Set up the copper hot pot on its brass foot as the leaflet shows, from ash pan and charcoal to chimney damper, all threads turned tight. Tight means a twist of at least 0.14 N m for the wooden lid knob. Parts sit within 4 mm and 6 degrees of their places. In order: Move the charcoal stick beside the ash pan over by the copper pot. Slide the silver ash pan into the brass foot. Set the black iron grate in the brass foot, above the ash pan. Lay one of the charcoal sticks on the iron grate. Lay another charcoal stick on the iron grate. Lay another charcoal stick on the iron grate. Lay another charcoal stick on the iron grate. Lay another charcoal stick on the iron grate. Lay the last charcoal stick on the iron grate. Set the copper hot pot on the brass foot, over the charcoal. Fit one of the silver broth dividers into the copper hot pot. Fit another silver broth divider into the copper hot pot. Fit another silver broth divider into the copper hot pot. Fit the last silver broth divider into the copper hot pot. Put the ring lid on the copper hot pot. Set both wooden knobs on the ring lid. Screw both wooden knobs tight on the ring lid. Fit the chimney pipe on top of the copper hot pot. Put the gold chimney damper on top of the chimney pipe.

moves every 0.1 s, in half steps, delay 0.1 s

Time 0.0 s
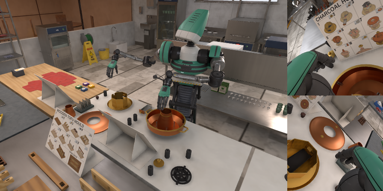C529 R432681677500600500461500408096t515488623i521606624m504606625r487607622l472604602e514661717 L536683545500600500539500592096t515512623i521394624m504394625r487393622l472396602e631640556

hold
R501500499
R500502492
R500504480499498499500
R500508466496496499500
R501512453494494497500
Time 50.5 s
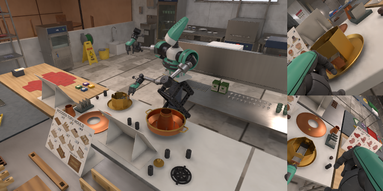C529 R472637712499600500426499433028t515517624i515577625m507543574r490540566l479539560e485644793 L470738681476593471557538573021t515479624i515428625m506456572r490460564l479461558e558690656

L479498471i500499501r500500501
L483498478
L487500485
hold
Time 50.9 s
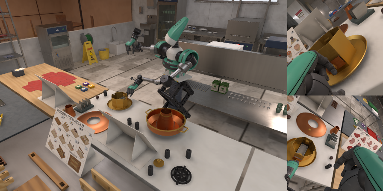C529 R472637712499600500426499433028t515517624i515577625m507543574r490540566l479539560e485644793 L466738676476593471557538573022t515479624i515428625m506457574r490460566l478461559e556688654

hold
hold
R496488501500504500500e500488500 L500470497t500495500i500504500
R493474504500508500500e501472501 L500438497t501490498i501511498m500500499r500500499
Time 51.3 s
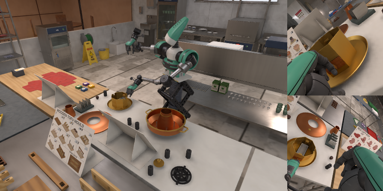C529 R472637712499600500426499433028t515517624i515577625m507543574r490540566l479539560e485644793 L465738675476593471557538573021t515479624i515428626m506457574r490460566l478461559e556688654

R489462509500512500500e501462501 L499408499t502475493i503525492m500500497r500500497l501499498e481462473
R486454509500514500500e504458499 L501396501t504463485i506536483e474444472
R482448510500516500500e504450496 L500386500500498500500t499506502i499493502m500500501r500500501l500500501e470428471
R482444510500518500500e507446496 L500386500t499515505l500500502e473434476
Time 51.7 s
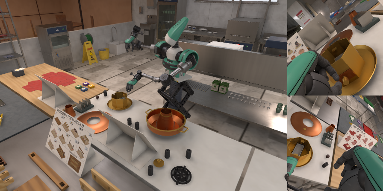C529 R469630713500600500421500439028t515517624i515577625m507543574r490540566l479539560e485637793 L465722675476593471557538573000t516459620i517449620m507457572r490460564l479460558e553681649

R480442511500520500500e510446496 L499386501i498483505e479444485
R480442511500520500500e513446496 L499386501i499492502e482448490
R482442510500518500500e514444497 L500384500l500501500e480432489
R483444511500518500500e517446494 L500386500e480416489
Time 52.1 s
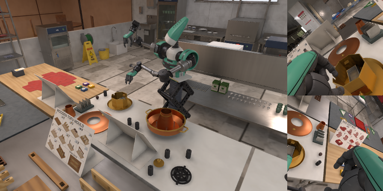C529 R465619715500600500413500450028t515517624i515577625m507543574r490540566l479539560e487626792 L465698675476593471557538573014t515473625i516433625m507457574r490460566l479460560e549669645

R482442513500518503500e517448491 L500384500e483410492
R482444513501518501500e517452489 L500386500e486404497
R483450509500518500500e515456487 L500386500e491394497
R486456509500516500500e515462490 L499390499e500390500
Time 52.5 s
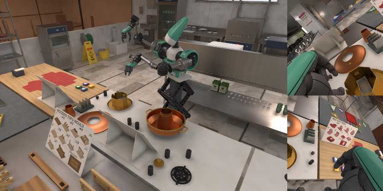C529 R461607718500600500408500462028t515517624i515577625m507543574r490540566l479539560e490615790 L465675675476593471557538573015t515474625i515432626m507457574r490460566l478461560e545651643

R489466506499512501500e514470494 L500406500e504406504
R493474504500508503500e511478494 L500430500e506432506
R496486504e506488497 L500462500e504464504
hold
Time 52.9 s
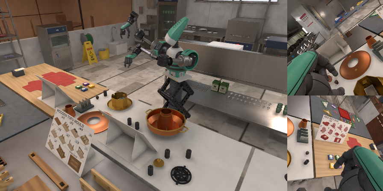C529 R459600719500600500405500470028t515517624i515577625m507543574r490540566l479539560e493608789 L465656675476593471557538573015t515474625i515432626m507457574r490460566l478461560e546632643

R499500499500500500500
hold
hold
R503498500
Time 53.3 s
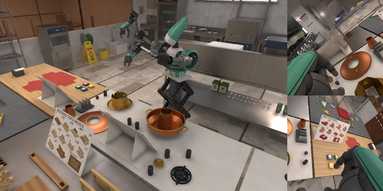C529 R458599719500600500404500471028t515517624i515577625m507543574r490540566l479539560e493608788 L465654675476593471557538573015t515474625i515432626m507457574r490460566l478461560e546631643

hold
R503496500
hold
hold
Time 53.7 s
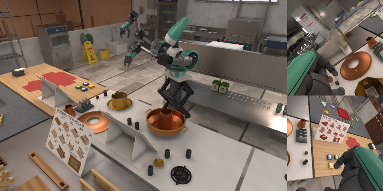C529 R458599719500600500404500471028t515517624i515577625m507543574r490540566l479539560e493608788 L465654675476593471557538573015t515474625i515432626m507457574r490460566l478461560e546631643

hold
B500502500
B501508500
B502517500
B503526500
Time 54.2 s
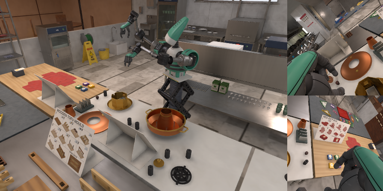C529 R459599719500600500404500471028t515517624i515577625m507543574r490540566l479539560e494608787 L465654674477593470557538573015t515474625i515432626m507457574r490460566l478461560e547631642

B504535500
B506543499
B507551499
B507557499
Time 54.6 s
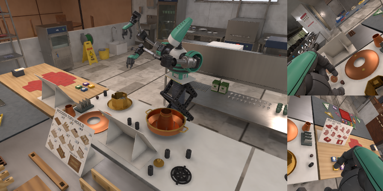C529 R466599704500600500404500471028t515517624i515577625m507543574r490540566l479539560e500608775 L472654660476593470557538573015t515474625i515432626m507457574r490460566l478461560e552631630

B507563499
B508567499
B509571499
B509573499
